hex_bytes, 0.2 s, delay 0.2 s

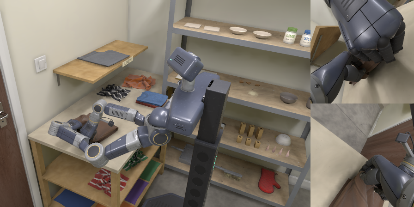R -302 979 1205, -4 91 42, -55 34 -77, 0, tips 15 49 121, 18 59 126, 3 54 125, -12 49 122, -28 51 109. L -396 980 1261, -8 91 41, -49 32 -81, 0, tips 18 -49 120, 17 -61 126, 4 -53 125, -12 -50 121, -28 -52 110. Base. Camera 1837, 4 50 86, 100 -7 0

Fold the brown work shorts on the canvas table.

80985B82A85583C7F1FFF80080080080080080080080080080080080080080080080286883B82783F7D9FFF800800800800800800800800800800800800800800800800800800
